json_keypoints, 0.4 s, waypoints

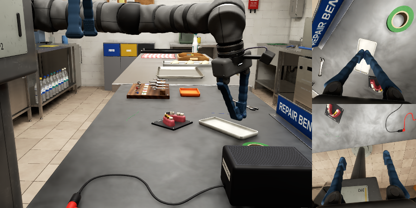R 327 -94 263, 0 0 -100, 5 -100 0, 124. L 702 -8 54, 21 13 -97, -76 -61 -24, 0. Camera 523 -754 273, -5 97 -25, 100 5 1
{"right": {"points": [327.0, -94.2, 382.7, 323.5, -22.2, 262.8, 330.2, -166.1, 262.7]}, "left": {"points": [677.0, -22.8, 170.8, 694.5, -13.7, 52.0, 709.6, -1.6, 56.8]}}

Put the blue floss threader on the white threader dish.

{"right": {"points": [326.9, -94.2, 382.6, 323.4, -22.1, 262.7, 330.2, -166.0, 262.5]}, "left": {"points": [681.7, -22.7, 163.1, 700.6, -13.5, 44.5, 715.4, -1.1, 49.5]}}
